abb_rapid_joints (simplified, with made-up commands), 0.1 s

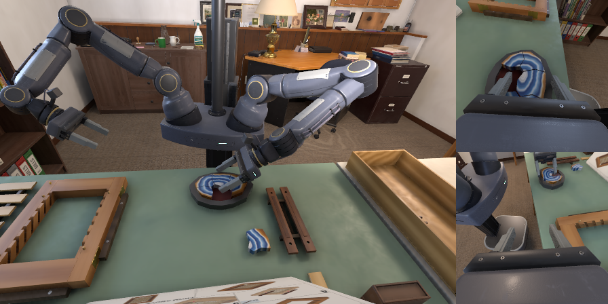R joints 60 36 35 87 8 86 53, 396 -317 919, -13 82 -55, 99 16 1, 72. L joints 57 54 55 120 -17 19 102, 427 93 836, 22 -79 -57, -96 -28 1, 83. Torso joints 458. Base. Camera 930 161 1308, -81 -8 -59, -13 99 4
T_ROB_R: MoveAbsJ [59.7,36.2,34.9,87.1,8.0,86.2,53.5], v10, fine, tool0;
T_ROB_R: g_MoveTo 72.3;
T_ROB_L: MoveAbsJ [56.9,54.0,55.0,120.0,-17.4,19.3,101.7], v10, fine, tool0;
T_ROB_L: g_MoveTo 83.0;
Set_torso [458.1];
Set_base [0.0,0.0,0.0];

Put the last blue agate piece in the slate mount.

T_ROB_L: g_MoveTo 88.4;
Set_base [0.1,0.0,0.0];
